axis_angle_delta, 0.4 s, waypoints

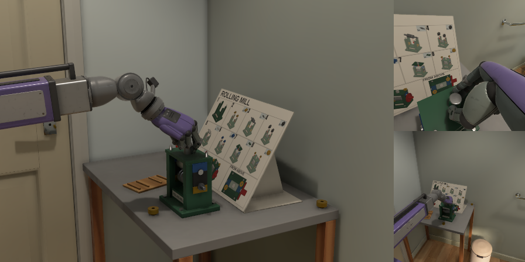R 742 4 170, 35 35 -87, 70 -71 0, 23, tips 14 25 122, 23 63 123, 6 63 123, -8 28 65, -17 31 56. Base. Camera 265 -1266 555, 36 90 -25, 93 -37 -1

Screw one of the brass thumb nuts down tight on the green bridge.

position: 0.0 0.0 1.4; gripper: 4.8; thumb: 0.1 -1.1 0.0; index: 0.0 1.6 0.0; middle: 0.0 1.7 0.0; ring: 0.0 0.1 0.6; little: 0.0 0.0 0.8
base: 0.0 0.0 0.0
